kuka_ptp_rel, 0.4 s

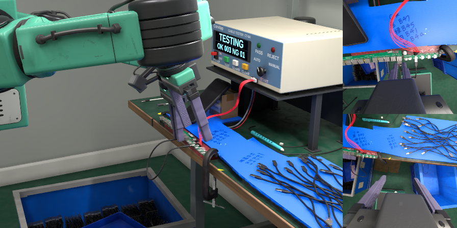R joints 102 39 -101 104 -100 76 -114, 460 -71 124, 35 0 -94, 1 -100 0, 79. L joints 69 40 -83 93 68 -80 52, 533 162 12, 12 0 -99, -3 -100 0, 11. Torso joints 685. Camera -1 -948 497, 40 86 -33, 91 -42 -1

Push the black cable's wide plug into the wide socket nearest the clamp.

R: PTP_REL {A1 -0.05, A2 -0.02, A3 -0.01, A4 -0.16, A5 0.02, A6 -0.05, A7 -0.12}
L: PTP_REL {A1 0.13, A2 -0.69, A3 0.05, A4 -1.18, A5 0.14, A6 0.04, A7 -0.51}
L: GRIP(0.0)
